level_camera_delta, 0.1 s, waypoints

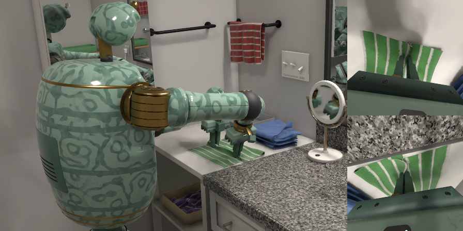R 198 631 1575, -16 95 28, -87 0 -49, 2. L 126 633 1706, -7 99 12, 87 0 49, 10. Base. Camera 1508, -2 28 96, 100 7 0

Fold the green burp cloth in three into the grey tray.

R500502500500500500498 L499500500500500500510 B500500499
